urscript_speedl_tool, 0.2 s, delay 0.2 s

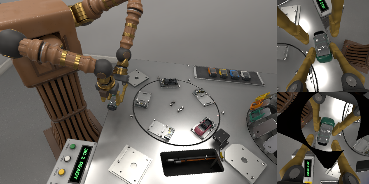R -105 608 560, 5 98 18, 96 1 -28, 54. L -91 638 599, -18 79 -58, -96 0 29, 41. Camera 726, 2 70 71, 100 -3 0

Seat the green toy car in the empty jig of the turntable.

speedl(in_tool([-0.046, -0.068, -0.040, -0.02, 0.00, 0.00]), a=5) # right
rq_move(118) # right
speedl(in_tool([-0.124, -0.116, -0.083, 0.04, 0.16, -0.02]), a=5) # left
rq_move(205) # left
